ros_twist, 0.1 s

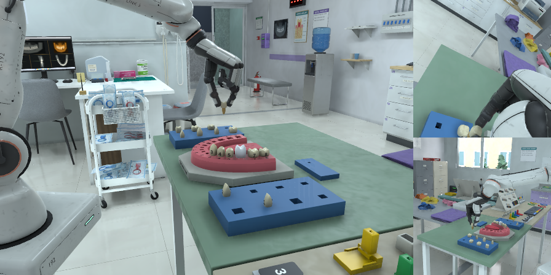R 508 427 132, 0 1 -100, 99 12 0, 5, tips 21 47 177, 23 82 178, 10 64 89, -14 60 80, -31 59 73. Base. Camera 571 -543 301, -12 95 -28, 99 12 -2

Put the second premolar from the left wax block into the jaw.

twist: {linear: {x: -0.028, y: -0.297, z: -0.006}, angular: {x: -0.08, y: -0.03, z: -1.44}}
gripper: {position: 0.000}
thumb: {thumb_x: 0.000, thumb_y: 0.000, thumb_z: 0.000}
index: {index_x: 0.000, index_y: 0.000, index_z: 0.000}
middle: {middle_x: 0.000, middle_y: 0.000, middle_z: 0.000}
ring: {ring_x: 0.000, ring_y: 0.000, ring_z: 0.000}
little: {little_x: 0.000, little_y: 0.000, little_z: 0.000}
cmd_vel: {linear: {x: 0.000, y: 0.000}, angular: {z: 0.00}}
